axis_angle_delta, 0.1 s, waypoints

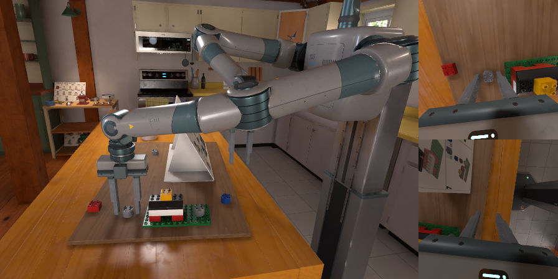R 426 39 1080, 0 0 -100, -99 11 0, 46. L 802 149 994, 0 0 -100, -100 9 0, 48. Base. Camera 702 809 1430, -20 -93 -32, -98 20 3

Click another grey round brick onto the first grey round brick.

right position: 0.1 -0.1 0.1
left position: 0.0 -0.1 -0.1; rotation: 0.09 -0.95 -0.31 0.2; gripper: 0.8
base: 0.0 0.0 0.0
